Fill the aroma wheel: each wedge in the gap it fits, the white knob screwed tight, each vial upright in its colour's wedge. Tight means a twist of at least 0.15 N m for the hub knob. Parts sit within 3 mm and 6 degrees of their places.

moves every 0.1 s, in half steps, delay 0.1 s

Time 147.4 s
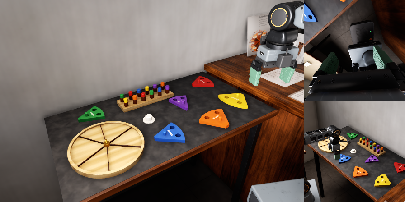C532 R591580404500600500599500514094e629528328

hold
B497500506
B488500520
B478499538
R499498494 B470499553
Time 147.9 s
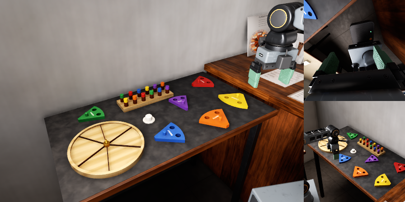C532 R588580400500600500599500517094e629528326

B465498560
B465498560
B470498552
B478499536
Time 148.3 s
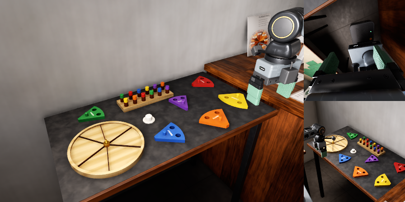C532 R578580376500600501594500534094e631528313

B488500517
B499500508
B508500514
B516500529
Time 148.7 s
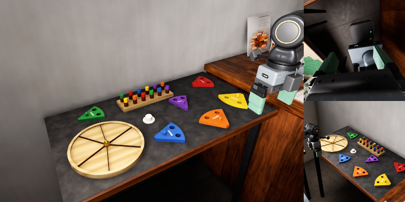C532 R575580370500600501592500539094e633528308

B522501544
B528501556
B533502564
B537502570
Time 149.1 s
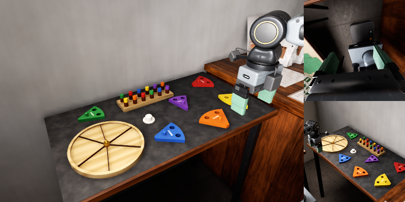C532 R562580371500600500586500552094e628528315

B539503575
B540503576
B539503574
B537502568
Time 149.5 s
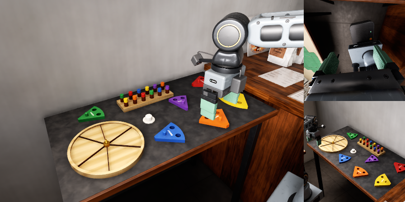C532 R539580368500600500572500569094e617528328

B533502561
B528501552
B522501541
B515501529
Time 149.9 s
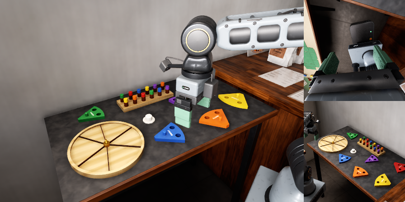C532 R522580362500600500559500581094e605528338

B508500515
R502500500 B505500499
B510500483
B521500467
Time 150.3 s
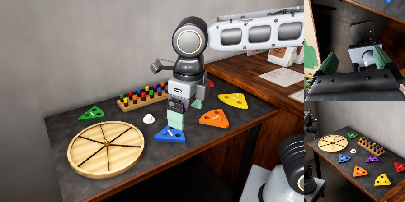C532 R519580361500600500556500583094e601528340

R497500504 B531499452
B539498440
B544497433
R499500504 B547497430
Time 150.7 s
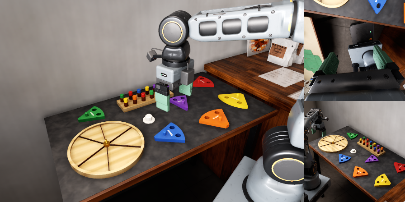C532 R513580383500600500568500573094e592528348

B548497430
B546497433
B541498440
B534498451
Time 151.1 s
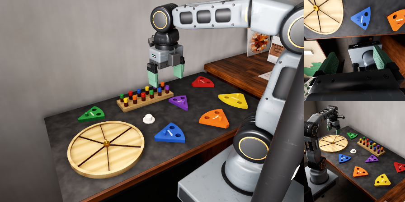C532 R509580415500600500582500558094e580528364

B525499464
R500500498 B515499479
R501500496
hold
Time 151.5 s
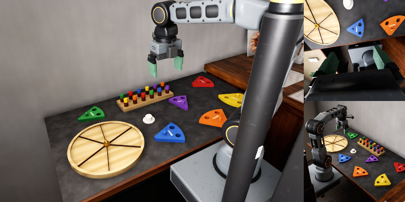C532 R510580429500600500587500550094e574528373

hold
R500500500
hold
hold
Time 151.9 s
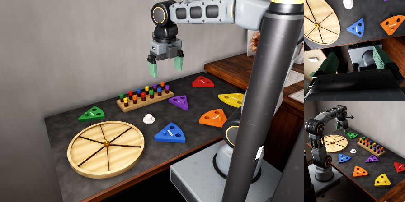C532 R510580429500600500587500550094e574528374

hold
R513490510500500500460
R529480521500500500460
R553480536500500500460
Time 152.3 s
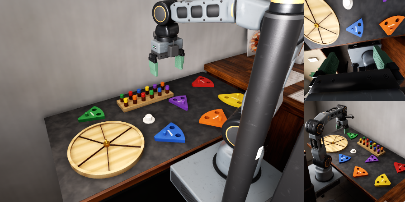C532 R512579430500600500586500550094e575529373

R572486549
R585492557500500500460
R590498562500500500460
R592500564500500498465
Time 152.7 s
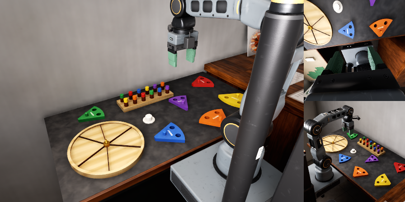C532 R528576440499600500586501550063e575529370

R592502564
R592512564
R592526562
R588548562
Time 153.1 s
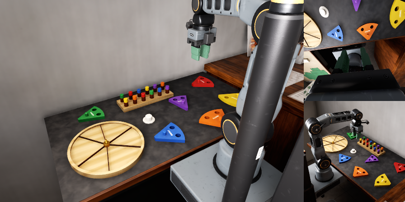C532 R547578454499600500586501550033e570528372

R584566559
R583576557
R581578555
R579580554
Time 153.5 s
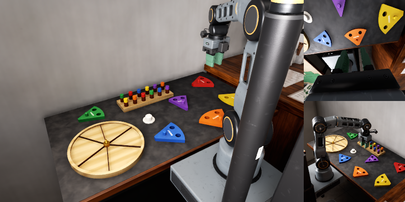C532 R565592467500600499586501550033e568528382

R579582554
R581580555
R581580555
R579580556
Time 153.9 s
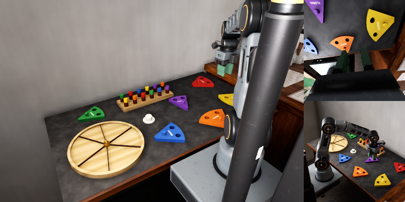C532 R582609479500600499586501550033e571530398

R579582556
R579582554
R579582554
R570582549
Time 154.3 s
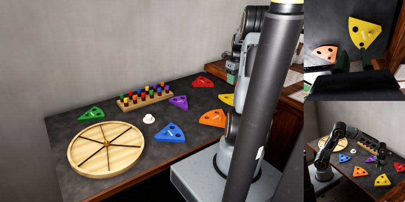C532 R599626490500600499586501550033e578538415

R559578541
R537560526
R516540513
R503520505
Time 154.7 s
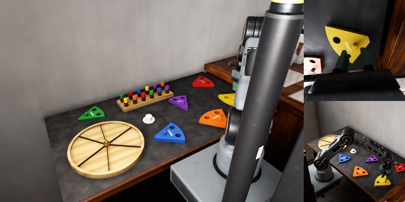C532 R610640498500600499586500550033e586548428

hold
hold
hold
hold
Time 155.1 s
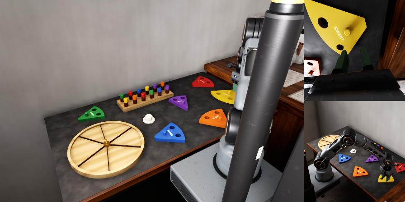C532 R610642498500600500586500550033e586549429

hold
hold
R493500509500496500500
R485500522500494500500
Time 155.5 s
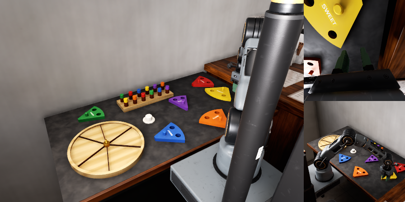C532 R610642498500600500586500551033e586549429

R472500538500492500500
R464500549500490500500
R469500544500490500500
R479500529
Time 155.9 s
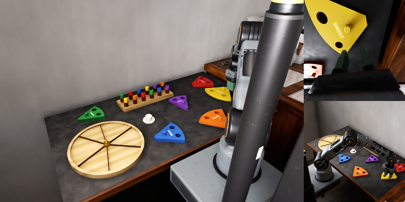C532 R604642507500600500583500556033e584553433

R490500515
R497500506502498500500
hold
R500500498500500502500
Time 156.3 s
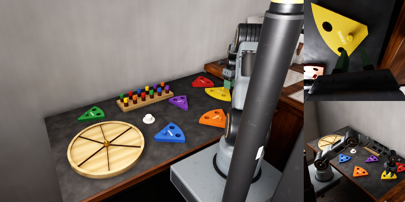C532 R602642510500600500581499558033e583555436

hold
hold
R494500511
R485504522
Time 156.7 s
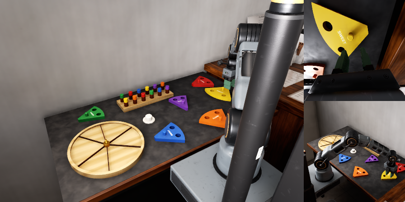C532 R602642510500600500581500558033e583555436

R475518533
R470530536
R480534527
R490528513500498500467
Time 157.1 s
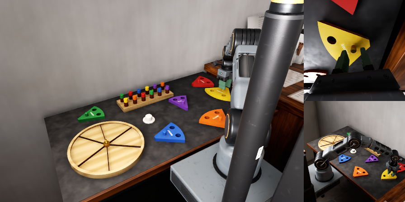C532 R596646516500600500581501558033e582560440

R497518504
R500510500
R500506500
hold
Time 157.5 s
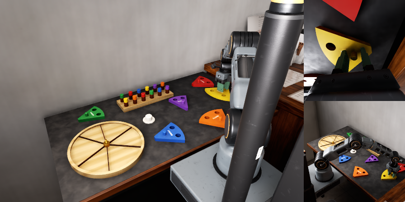C532 R596650517500600500581501559031e581563443

hold
hold
hold
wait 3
R487484490500502500500
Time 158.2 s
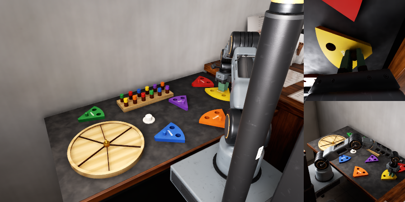C532 R596650517500600500581500559015e581563443

R471464479500504500500
R446440466500504500500
R428424453498506502500
R417422445498506502500
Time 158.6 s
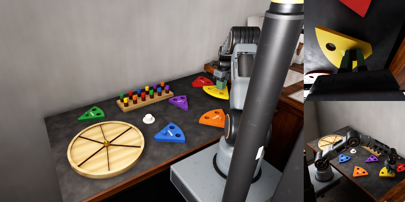C532 R590643513500600500582500557015e578556438

R414432441498506502500
R410456438498508502500
R406476436498508502500
R405492435498508502500
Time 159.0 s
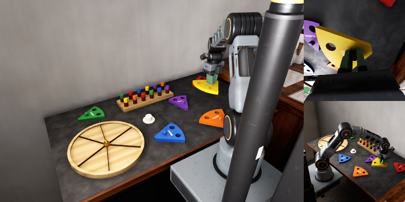C532 R571629501499600500585501552015e570543425

R404498437498508502500
R406500437498508502500
R406498436498508502500
R405498435500508502500
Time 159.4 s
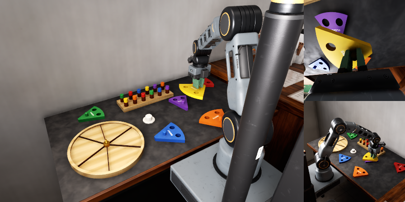C532 R551628487498600499588502547015e563537415

R404500437500508502500
R404500437498508502500
R405500435498508502500
R405498435498508502500
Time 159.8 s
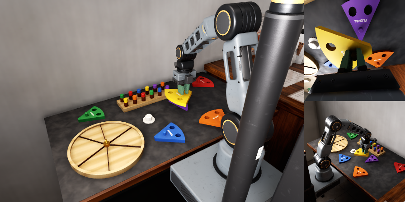C532 R531628473498600499591503542015e558534407

R406500437498508502500
R406500437499508504500
R404500437499508504500
R404498437500508502500
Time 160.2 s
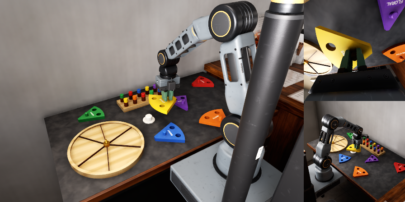C532 R511628459497600498593504536015e553533401

R404500437498508502500
R404500437498508502500
R404500437498508502500
R404500437500508502500
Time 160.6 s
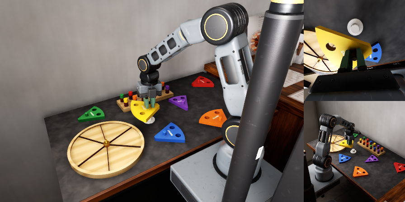C532 R490628445496600498595504531015e546534399

R404500437500508502500
R403500435499508504500
R403500435497508504500
R404500437498508502500
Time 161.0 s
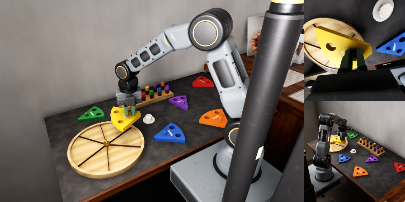C532 R470628431495600498597505525015e537537396

R404500437500508502500
R402506437500508502500
R406514437500506502500
R417536445500506502500
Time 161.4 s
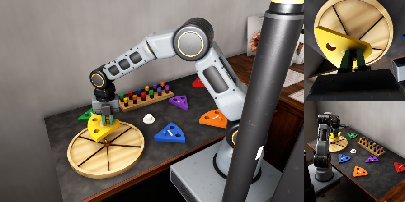C532 R450629418494600498598506519015e525543394

R432554455499506504500
R457552473
R479536489
R494518497
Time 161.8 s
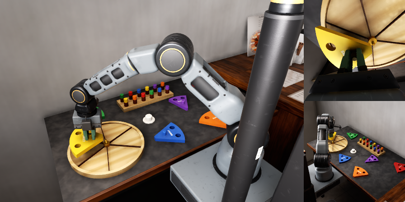C532 R436638408493600498599507515015e514552392

hold
hold
hold
hold
R498510502
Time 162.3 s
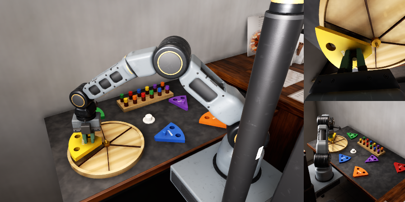C532 R435640408493600498599508515015e512553392

R496520501500500502500
R496522501
R500516500
R502510500
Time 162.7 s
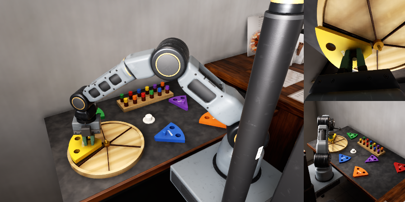C532 R434644408492600498599508515015e511555392

R504508501
hold
R504502501500500498500
R502502500501500494500
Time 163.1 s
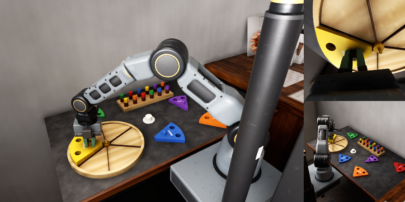C532 R435646408492600498598509515015e511555392

R500504500501500492500
R500504500501500490500
R500504500503500492500
R500504500
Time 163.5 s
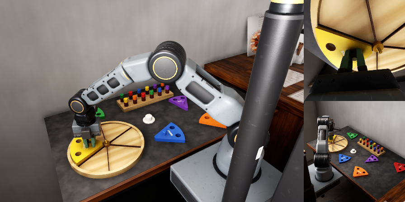C532 R435646408497600499599503515015e509557392

hold
hold
R500502500500500500515
R500502500500500500510
